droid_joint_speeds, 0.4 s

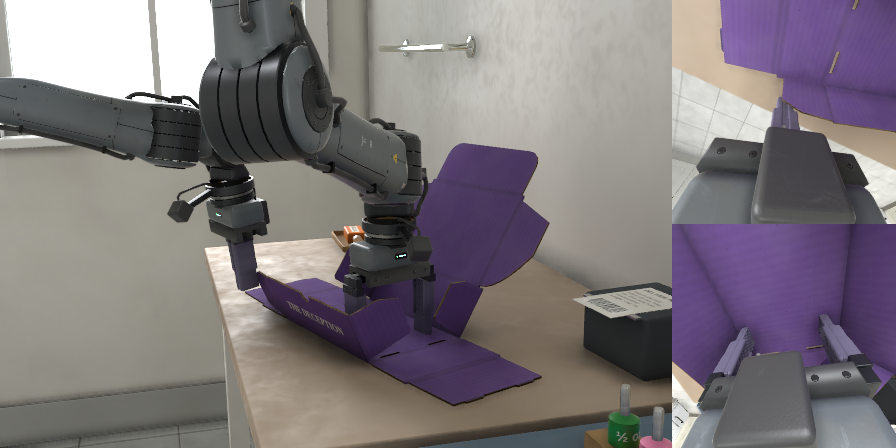R joints -7 9 -24 87 -23 -76 -33, 327 -129 815, 0 0 -100, 99 -17 0, 94. L joints -23 5 -30 103 30 -71 -9, 267 110 850, 12 -2 -99, -17 -99 0, 0. Torso joints 631. Base. Camera -390 -854 1182, 64 74 -21, 75 -66 -3

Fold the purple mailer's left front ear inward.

[0.00, 0.00, 0.00, 0.00, 0.00, 0.00, 0.00, 0.00, 0.32, -0.10, -0.06, -0.23, 0.02, -0.17, 0.02, 1.00, 0.000, 0.000, 0.000, 0.000]
